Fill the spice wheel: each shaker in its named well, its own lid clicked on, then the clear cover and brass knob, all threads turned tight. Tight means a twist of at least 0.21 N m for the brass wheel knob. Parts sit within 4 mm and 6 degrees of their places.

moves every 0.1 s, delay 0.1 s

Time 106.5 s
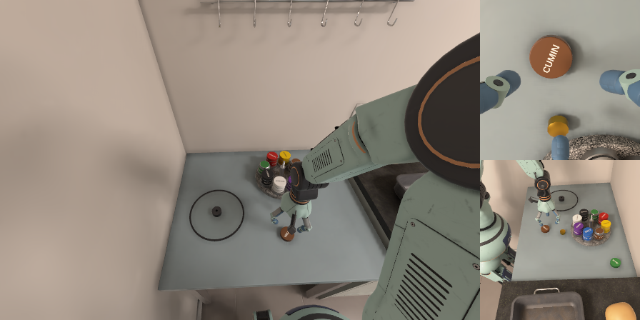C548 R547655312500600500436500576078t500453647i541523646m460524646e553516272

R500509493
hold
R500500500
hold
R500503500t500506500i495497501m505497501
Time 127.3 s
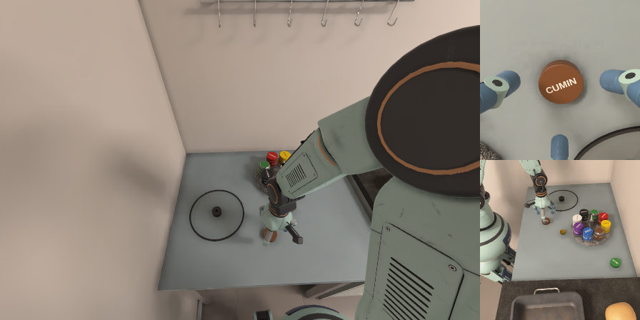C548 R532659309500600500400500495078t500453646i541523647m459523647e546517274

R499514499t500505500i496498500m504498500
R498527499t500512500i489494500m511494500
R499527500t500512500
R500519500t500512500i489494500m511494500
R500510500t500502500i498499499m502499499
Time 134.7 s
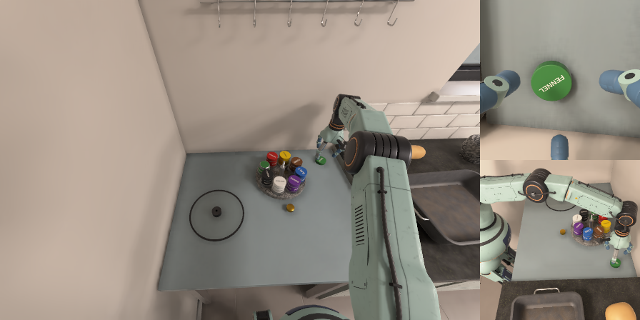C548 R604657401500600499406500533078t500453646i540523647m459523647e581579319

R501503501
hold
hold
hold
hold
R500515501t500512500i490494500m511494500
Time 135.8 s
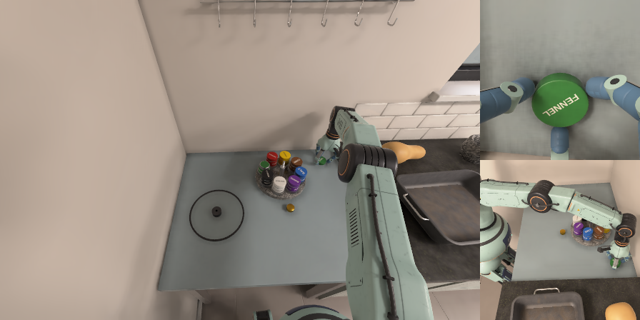C548 R605669403500600500406500534047t500469647i528516647m472516647e582587321

R500502500t500512495i484490493m516491493
Rt500525490i470483484m530483484
Rt500532484i461477474m539478474
R500500500m537479476
R499493500
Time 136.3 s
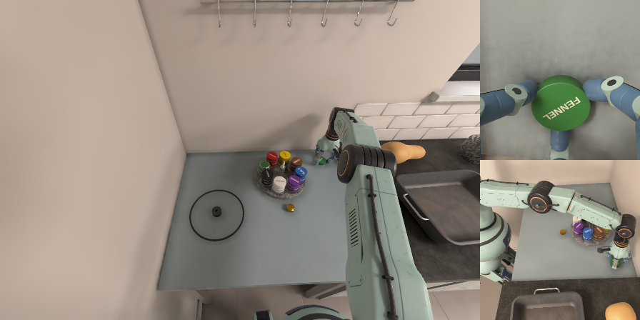C548 R605670403500600500406500534043t500471646i527515646m474514646e582587321

R498483500
R491470500t500530485
R482462500500501500500
R471465501
R461472501500501500500
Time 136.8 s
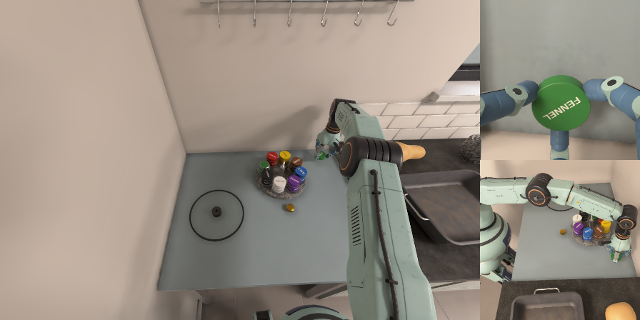C548 R599656403500600500406500534043t500471646i527516646m474515646e577575320

R454480501500502500500
R450485500
R451489497500501500500
R451489495500501500500
R450489490500502500500
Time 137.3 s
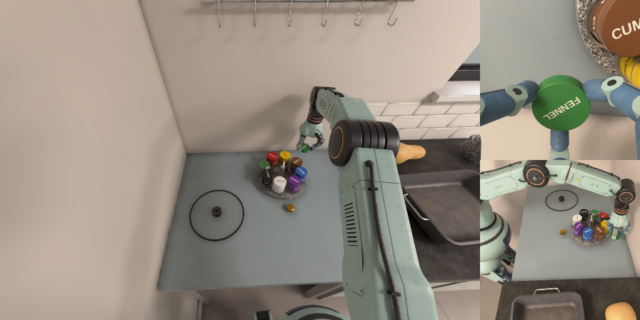C548 R573647402501600501407500537043t500471646i527516646m474515646e563562317

R451489485
R453489481499501501500
R455490477499502501500
R456491474
R459493473500501500500m537480476
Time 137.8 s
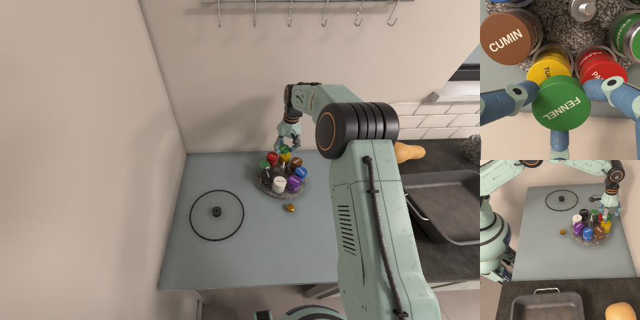C548 R547641392501600500408500540043t500471646i527516646m474515646e551547309

R462500475
R468507478
R479513486
R489515493
R496510498
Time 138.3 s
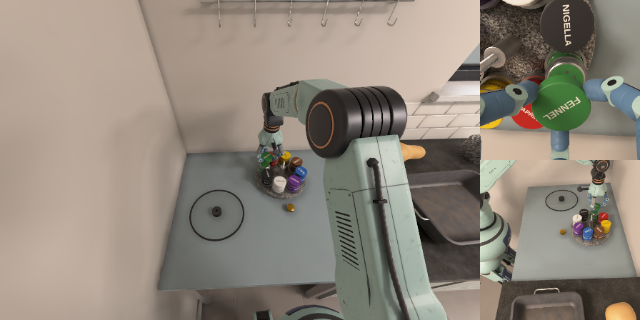C548 R531644381501600501408501540043t500471646i527516646m474515646e545542304

hold
hold
R501500500500501500500
hold
hold
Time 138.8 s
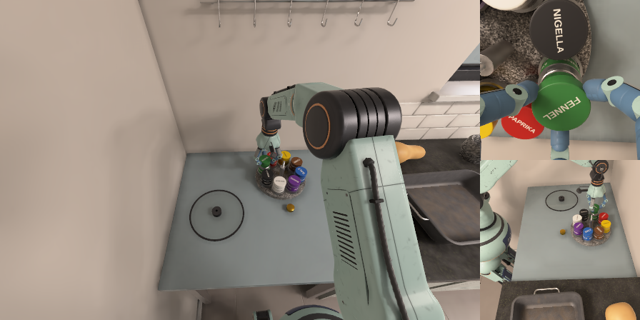C548 R531645380501600500409501541043t500471646i527516646m474515646e545542304

R500508500
R501515500
R501516500
R500514500
R500514500
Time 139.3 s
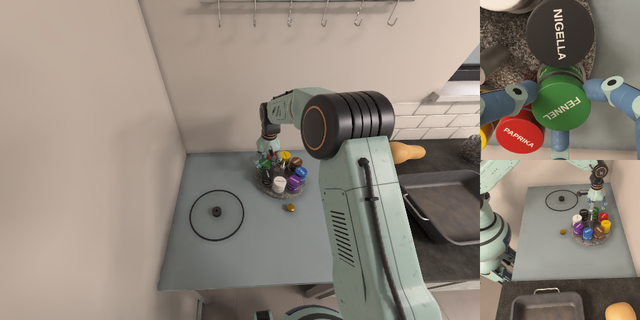C548 R531652380501600500409501541043t500471646i527516646m474515646e544545306

R500514500
R500515500
R500517500
Ri462478476m536479476
R500514500
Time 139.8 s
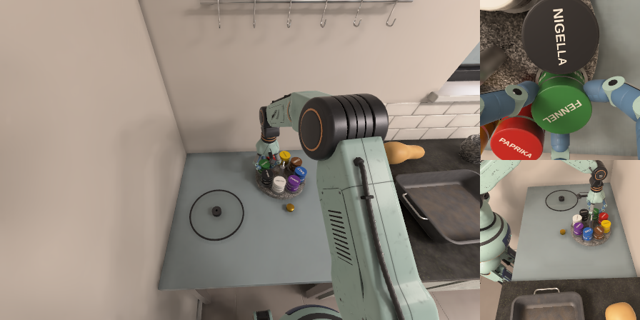C548 R531654381501600501409500541043t500472645i526516645m475515645e544546308

R500505500
R500497500
R499496500
hold
R500498500
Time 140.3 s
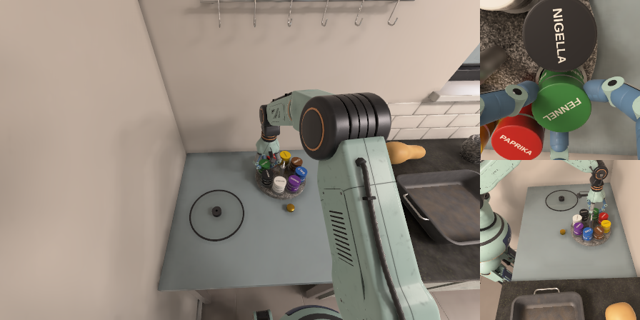C548 R531652380501600500409501541043t500471645i526516646m474514645e544546306

hold
hold
hold
R500501500t500516494i479487491m521489491
R500503500500499500500t500499500i499500500m501500500
Rt500498500i501501500m498501500
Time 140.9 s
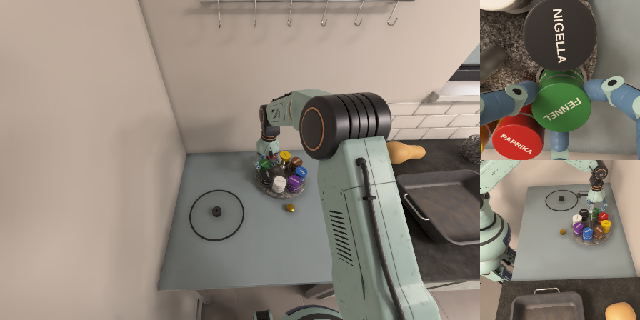C548 R531653380501600500409501541045t500470645i527516646m473515646e544546307

R500500500t500496500i503502500m497501500
R500492500t500493500i506503500m494503500
R499484499t500492501i506503500m493504500
R496478495500499500500m495503500
R490476490m498502500
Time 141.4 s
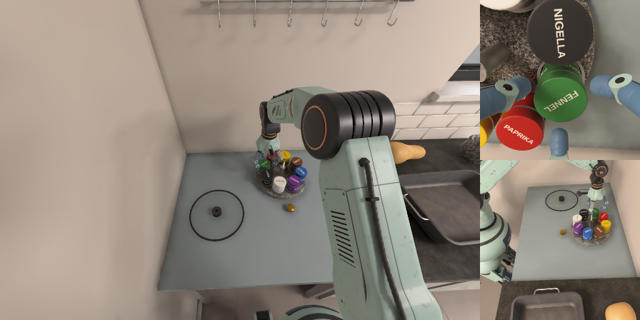C548 R530647380501600500408501540062t500461646i534520647m466519646e544543304

R480483480
R470493472500499500500
R465502467
R463508465500498501500
R464510465
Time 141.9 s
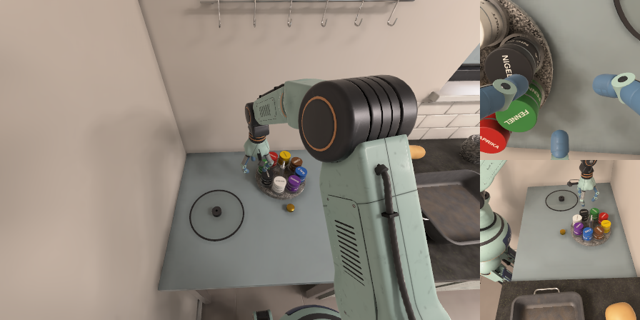C548 R515644364501600501407500538064t500461646i535521646m465520646e538534295

R464510465499498500500
R464510466
R463511464499499501500
R464511465500498501500
R464511466
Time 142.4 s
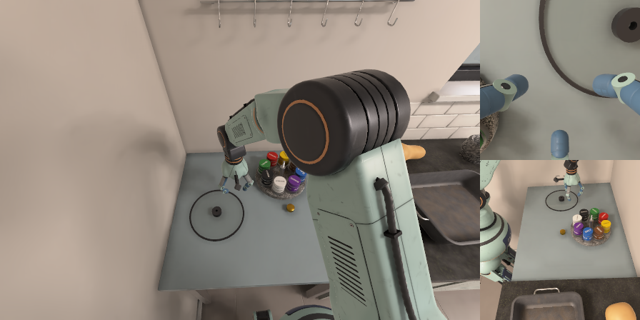C548 R495650345500600501406500535064t500461646i535521646m465520646e529531288

R465512467
R468513469499499500500
R478513478
R488513488
R495508495
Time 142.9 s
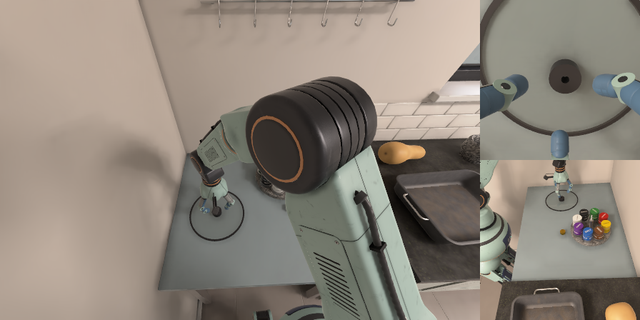C548 R481657331501600500406501534064t500461646i535521646m465520646e521532285

hold
hold
R500514500t500506500i495497500m505497500
R500527501t500512500i490494500m510494500
R500527501t500512500i490494500m510494500
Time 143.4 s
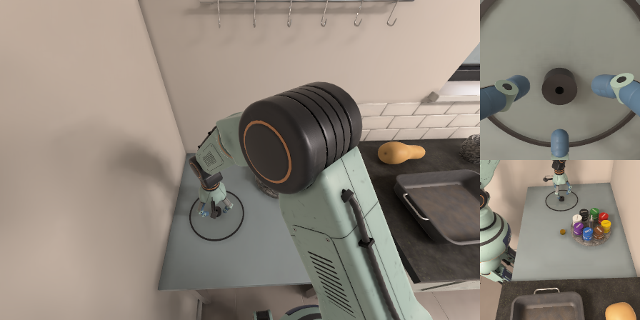C548 R480663331501600500406501534053t500467647i530518647m470517646e519535287

R500519501t500512500i490494500m510495500
R500510500t500505500i491495500m509495500
Ri496497500m504498500
Rt500501500m500499500
Rt500514495i485491493m514492493
R500499500t500525488i472484482m528484482
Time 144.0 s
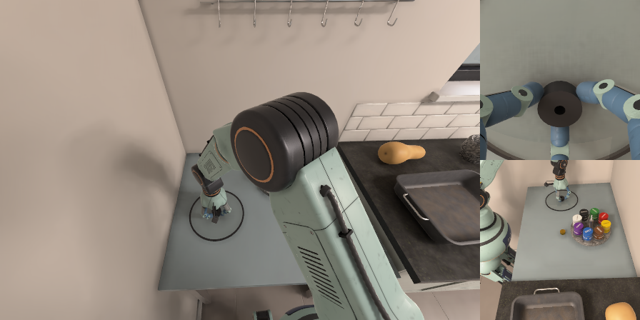C548 R480668331500600500406500534032t500477647i521512647m479512646e517538289

R501491500t500531482i465480473m535480473
R502480501t500528483i467480475m533480476
R508468505t500527485i469480477m531480478
R516460510t500528484i468479476m532480477
R527461516t500529483i467478474m534479475
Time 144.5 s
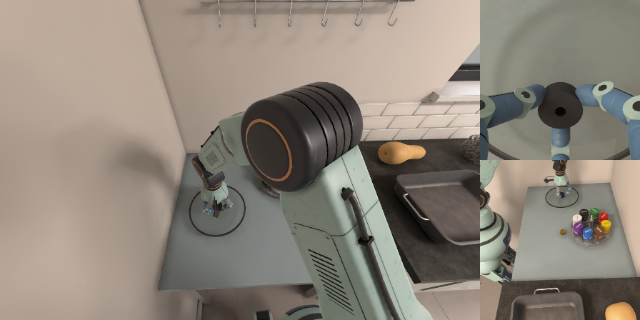C548 R484656333500600500406500534029t500478646i519513646m480512645e523531285

R535467521
R540475525
R541481527
R542483528
R544483527
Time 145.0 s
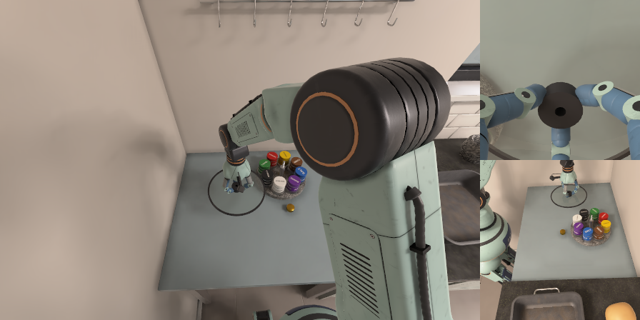C548 R505642347500600500406500534029t500478646i519513646m480512645e536526285

R543484526
R543485527
R543485527
R543485527500499500500
R543485527
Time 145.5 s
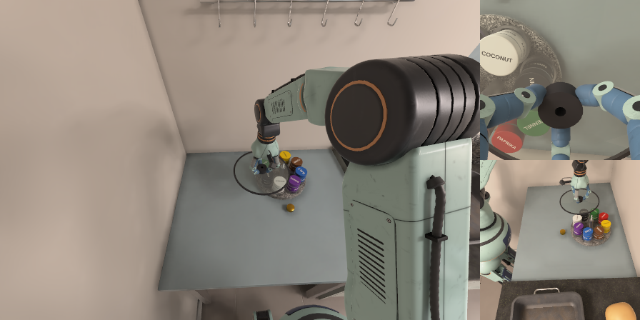C548 R529633362499600500406500533029t500478646i519513646m480512645e546527289

R542487527501500499500
R540494526
R536502522
R523509515i467477474m533478475
R511513507
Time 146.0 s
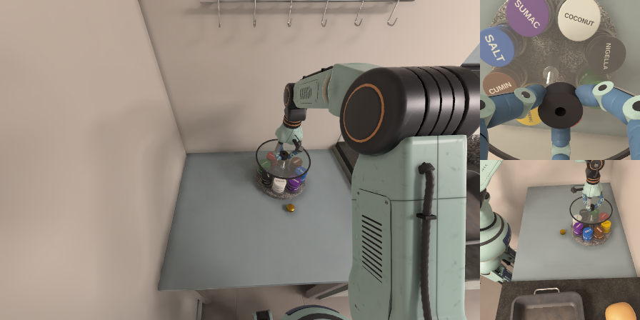C548 R549632374500600500406500533029t500478646i519512646m480512645e553532296

R503509502
hold
hold
hold
R501505499500500501500
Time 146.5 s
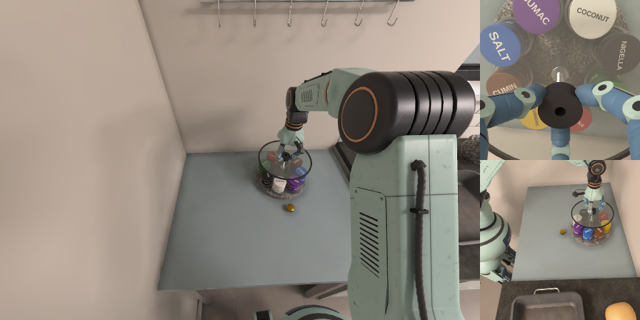C548 R550635375500600500406500533029t500478646i519512646m480512645e554533297

R501511498501500502500
R501512499
R500510500
hold
hold
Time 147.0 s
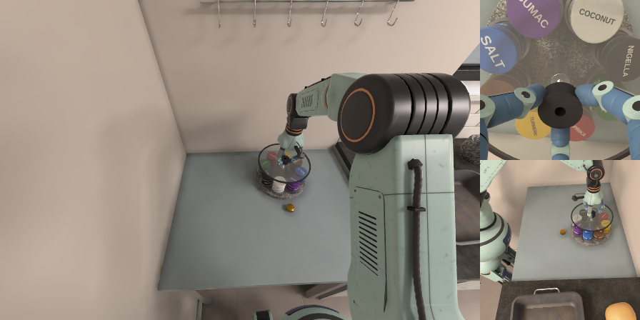C548 R550640375498600501406498533029t500478646i519512646m480512645e554535298

R500499499
hold
R500501500
R500510500
R500518500i468476474m533478475
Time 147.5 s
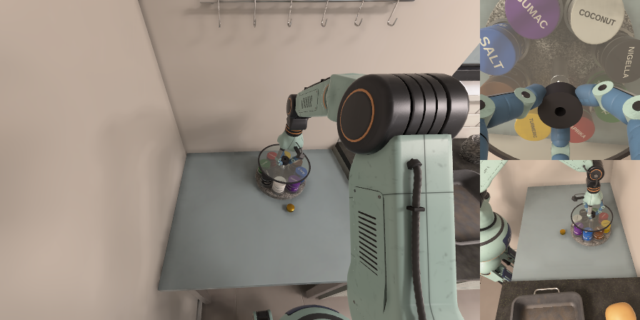C548 R550642375499600501406498533029t500478646i519512646m480512645e554535299

R500517500
R500512500
hold
R500501500
hold
hold
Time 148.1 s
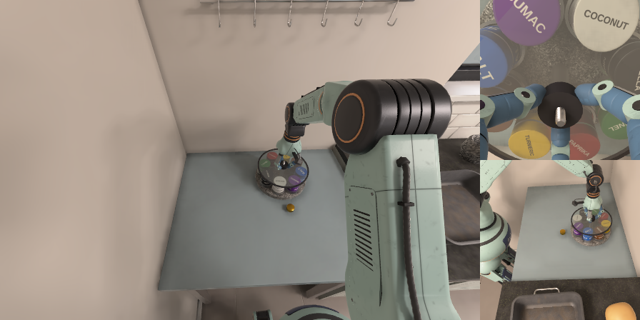C548 R550647375499600501406498533029t500478646i519512646m480512645e554537301

R500501500t500516492i482487489m518487490
R500501500500499500500t500501500i499500500m501500500
Rt500498500i502501500m498501500
R500500500500499500500t500496500i503502500m497502500
R500494500500498500500t500489500i509504500m491505500
R500484499500497500500t500486500i512506500m488506500
R501472494500493500500t500491500i508504500m492504500
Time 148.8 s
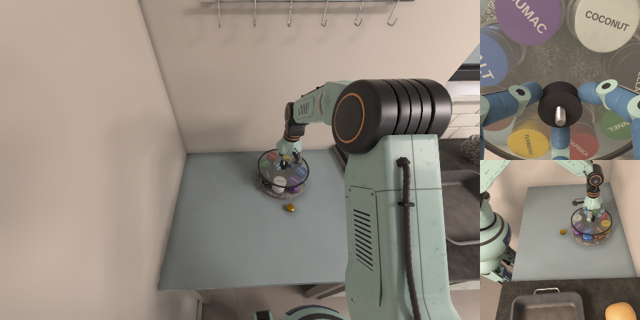C548 R550645375499600501405499530045t500469646i526516646m474516646e554536299

R502466488500489500500
R502474480500487500500
R503487473500486500500
R504499469500485499500
R504505467499483499500
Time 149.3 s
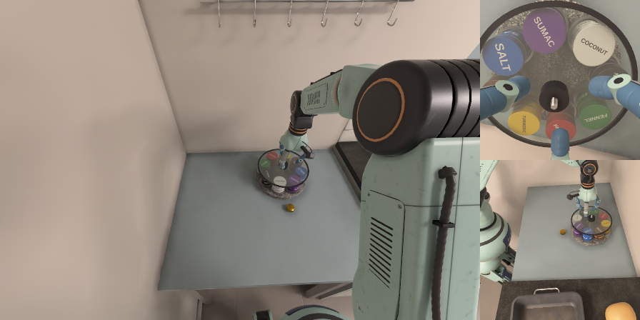C548 R551633365499600502400499509058t500463646i532519646m468519646e555525288

R504508467499482500500
R504508467499483500500m500500501
R504508467499483499500
R504510469500483499500
R503517470500483500500
